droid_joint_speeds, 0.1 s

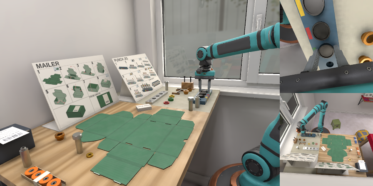R joints 36 -21 123 0 79 56, 364 -218 34, 0 0 -100, 100 -4 0, 39. Camera 228 881 331, 46 -85 -27, -89 -46 -7

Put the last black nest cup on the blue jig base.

[0.00, 0.00, 0.00, 0.00, 0.00, 0.00, 1.00]
